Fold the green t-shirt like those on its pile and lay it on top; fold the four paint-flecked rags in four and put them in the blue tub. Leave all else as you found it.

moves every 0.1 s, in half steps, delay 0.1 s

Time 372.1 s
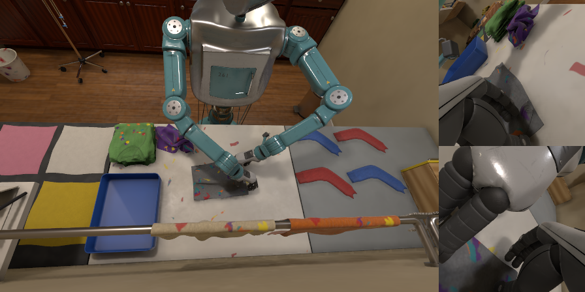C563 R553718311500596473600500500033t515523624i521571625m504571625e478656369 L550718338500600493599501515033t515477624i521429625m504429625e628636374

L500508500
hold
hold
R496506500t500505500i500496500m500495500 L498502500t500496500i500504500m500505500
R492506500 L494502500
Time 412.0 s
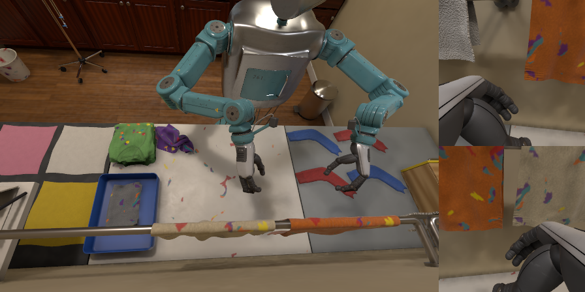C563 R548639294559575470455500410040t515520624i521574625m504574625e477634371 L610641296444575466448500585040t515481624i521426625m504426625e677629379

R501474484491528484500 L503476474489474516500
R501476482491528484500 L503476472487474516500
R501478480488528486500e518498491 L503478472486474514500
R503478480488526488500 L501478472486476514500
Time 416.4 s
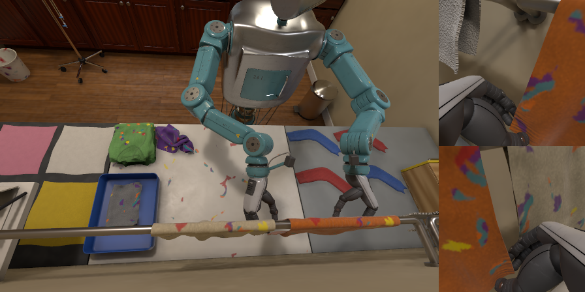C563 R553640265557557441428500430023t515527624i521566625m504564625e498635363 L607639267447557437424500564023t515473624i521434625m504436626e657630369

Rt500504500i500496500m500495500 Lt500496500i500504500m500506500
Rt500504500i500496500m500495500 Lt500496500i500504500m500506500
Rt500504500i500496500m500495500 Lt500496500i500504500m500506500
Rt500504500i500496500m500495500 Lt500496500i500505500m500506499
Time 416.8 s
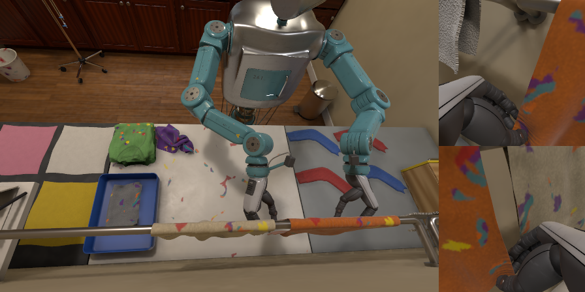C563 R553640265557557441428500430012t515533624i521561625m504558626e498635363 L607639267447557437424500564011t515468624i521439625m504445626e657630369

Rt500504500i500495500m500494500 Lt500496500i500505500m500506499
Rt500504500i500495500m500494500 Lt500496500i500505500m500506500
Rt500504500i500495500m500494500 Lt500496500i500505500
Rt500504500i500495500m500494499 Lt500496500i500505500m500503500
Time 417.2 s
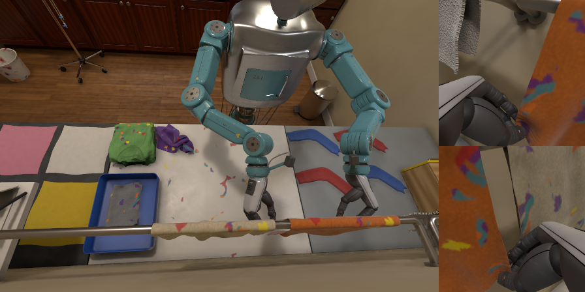C563 R553640265557557441428500430001t515537624i521555625m504551626e498635363 L607639267447557437424500564000t516463624i521445626m504452626e657630369

Rt500504500i500495500 Lt500496500i500505500
Rt500505500i500495500 Lt499495500i500506499
Rt500506500i500494499 Lt499494500i500507499
Rt500507499i500494498 Lt499493499
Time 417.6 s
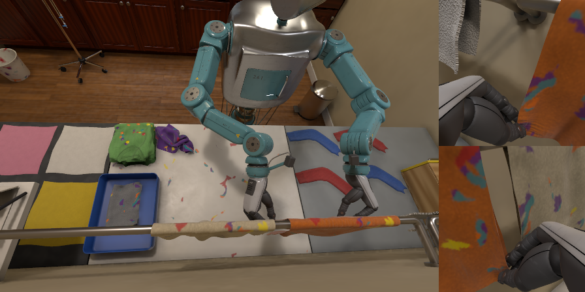C563 R553640265557557441428500430000t515538626i522552626m504549626e498635363 L607639267447557437424500564000t516462626i521448626m503452626e657630369

Rt501516494i499489496m500494497 Lt500490497i499507498m501504499
Rt503529487i497481491m501489494 Lt502477491i498515494m501508496
Rt505539479i496475487m501486492 Lt504465483i497523489m502512493
Rt505538480m502488493 Lt504464480i496525487m501512492
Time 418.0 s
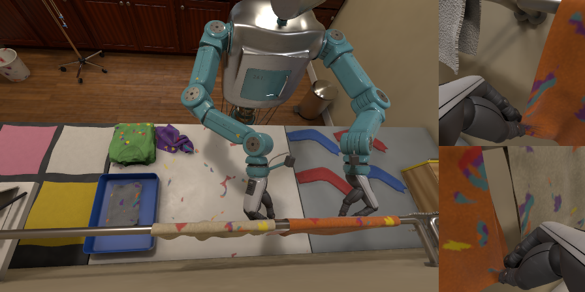C563 R553640265557557441428500430000t515541625i522550625m503545624e498635363 L606639267447557437424500565000t514457624i523451625m504456624e657630369

Lt506466481m502509494
hold
Lt506467482
hold
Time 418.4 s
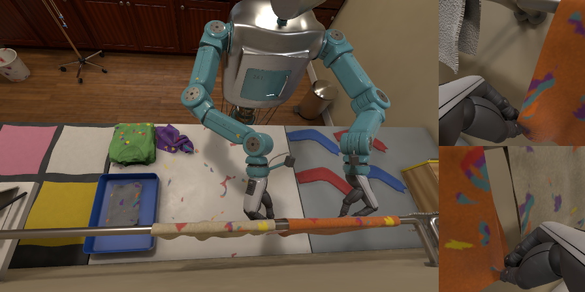C563 R553640265557557441428500430000t514542624i522549625m504545625e498635363 L607639267447557437424500564000t514456624i522451625m504457623e657630369

hold
hold
hold
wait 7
R500496506 L500496506
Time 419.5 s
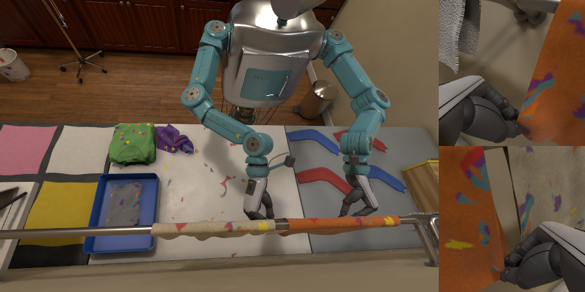C563 R553640265557557441428500430000t514542624i522549625m504545625e498635363 L607639267447557437424500564000t514456624i522451625m504457623e657630369

R497486520 L501488518
R497480532 L503482530
R497476540 L501478538
R497476542 L499478540
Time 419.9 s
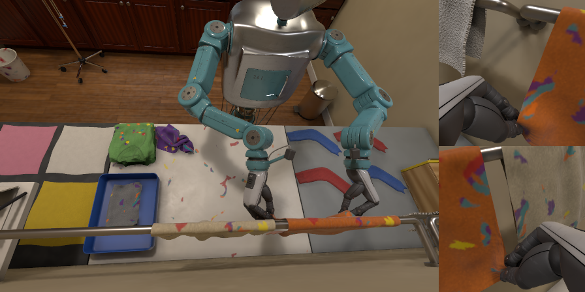C563 R552637269557557441428500430000t514542624i522549625m504545625e495635364 L607636272447557437424500564000t514456624i522451625m504457623e660630370

R497476542 L499476542
R499480534e480490505 L499482534
R499490518 L499490516
hold
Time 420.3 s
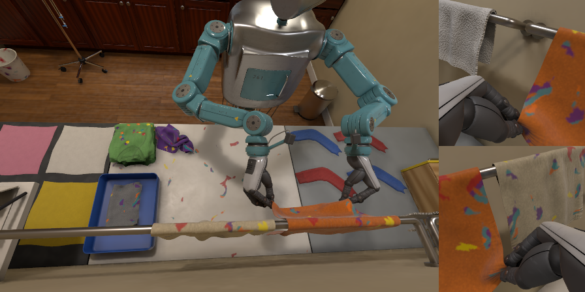C563 R552632277557557441428500430000t514542624i522549625m504545625e490633365 L607632279447557437424500564000t514456624i522451625m504457623e664629372

hold
L500500500
hold
hold
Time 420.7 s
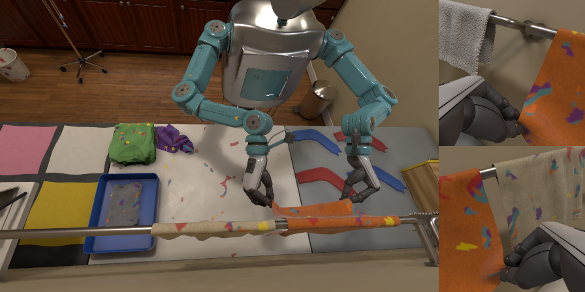C563 R552632277557557441428500430000t514542624i522549625m504545625e490633365 L607632279447557437424500565000t514456624i522451625m504457623e664629372

hold
hold
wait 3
R499488520 L499490520502502502500
R499476540502498498500 L499480540e522486509
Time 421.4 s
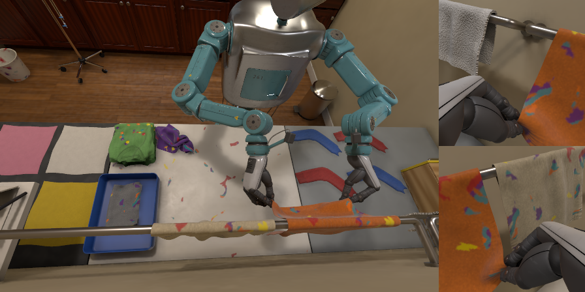C563 R552632277557557441428500430000t514542624i522549625m504545625e489633365 L607632279447557438424500565000t514456624i522451625m504457623e665629372

R498470552504496498500 L498472550504504502500
R496470552504494498500 L498472552506504502500
R496472550506494498500 L498472552506506502500
R496474552506494496500 L498474552504506502500
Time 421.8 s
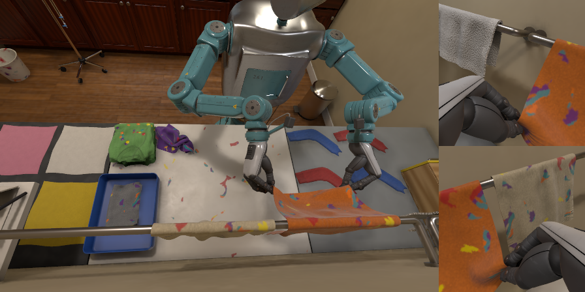C563 R551626288560558444430503428000t514542624i522549625m504545625e484632367 L606626290444558441425497566000t514456624i522451625m504457623e670626374

R498476554506494496500e480486507 L498476554504506504500
R498476554506494498500e480484507 L498478554506506504500
R498478552504496498500e482486507 L498478554506506502500
R498480552504496498500 L500480554506504500500
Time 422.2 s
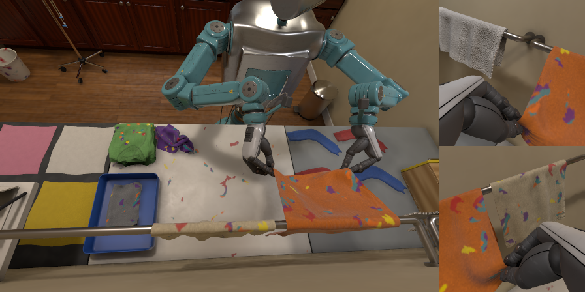C563 R551621299563559449433507426000t514542624i522549625m504545625e480629368 L606621301441558445428493569000t514456624i522451625m504457623e674624377

R498480552506496498500 L498480552504504502500
R496482552506496500500 L498482552504504502500
R498484552504496500500 L498484550506504502500e514484510
R498484550504494498500 L498486550506504500500
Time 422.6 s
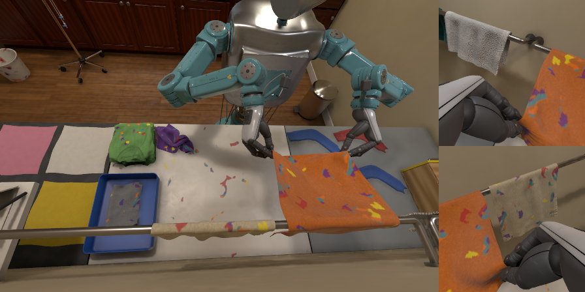C563 R551618309565559452435510425000t514542624i522549625m504545625e478628369 L606618311439559448430490571000t514456624i522451625m504457623e677622378

R498486548506494498500 L498486548504504500500
R499488544 L499486544504504500500
R499488542504496500500 L499490542506504500500
R499490538504496500500 L499492538504504502500
